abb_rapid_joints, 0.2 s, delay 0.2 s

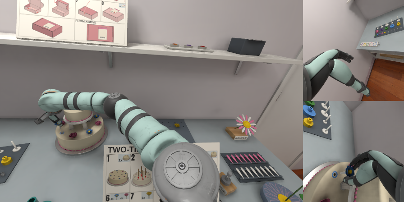R joints 81 52 -77 51 82 -63 49, 695 -377 161, -3 -21 -98, 99 -15 0, 32, tips 13 17 105, 20 63 105, 6 61 106. L joints 16 131 17 98 147 -86 48, 408 365 507, 0 0 -100, -100 0 0, 81, tips 13 10 103, 18 -89 104, 3 -90 105. Torso joints 278. Base. Head -66 27. Camera 79 -84 613, 32 -81 -48, -91 -41 8
T_ROB_R: MoveAbsJ [81.1,51.6,-77.1,50.9,82.3,-63.1,48.6], vmax, fine, tool0;
T_ROB_R: g_MoveTo 32.1;
T_ROB_R: Set_thumb [13.1,17.2,104.7];
T_ROB_R: Set_index [19.7,63.2,104.8];
T_ROB_R: Set_middle [5.5,60.7,105.5];
T_ROB_L: MoveAbsJ [15.7,130.7,17.1,98.0,147.0,-85.9,47.7], vmax, fine, tool0;
T_ROB_L: g_MoveTo 80.6;
T_ROB_L: Set_thumb [12.7,10.3,103.3];
T_ROB_L: Set_index [17.8,-89.1,104.3];
T_ROB_L: Set_middle [3.4,-89.5,105.2];
Set_torso [278.4];
Set_base [0.0,0.0,0.0];
Set_head [-65.9,26.8];

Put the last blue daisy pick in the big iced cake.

T_ROB_R: MoveAbsJ [79.7,51.3,-77.4,51.4,80.6,-61.6,49.7], vmax, fine, tool0;
T_ROB_R: g_MoveTo 29.3;
T_ROB_R: Set_thumb [13.0,18.8,104.1];
T_ROB_R: Set_index [19.8,63.9,105.2];
T_ROB_R: Set_middle [5.5,59.5,105.0];
T_ROB_L: MoveAbsJ [15.6,130.8,17.2,97.9,147.0,-85.8,47.6], vmax, fine, tool0;
Set_head [-65.8,26.8];
